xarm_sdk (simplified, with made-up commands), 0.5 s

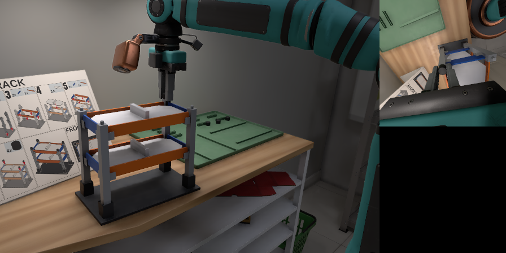R 597 -128 234, 0 0 -100, -87 50 0, 19. Camera 220 653 446, 34 -88 -33, -93 -38 4
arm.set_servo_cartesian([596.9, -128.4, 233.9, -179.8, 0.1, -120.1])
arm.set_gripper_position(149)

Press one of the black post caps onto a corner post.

arm.set_servo_cartesian([597.7, -128.9, 243.0, -180.1, 0.1, -120.2])
arm.set_gripper_position(0)
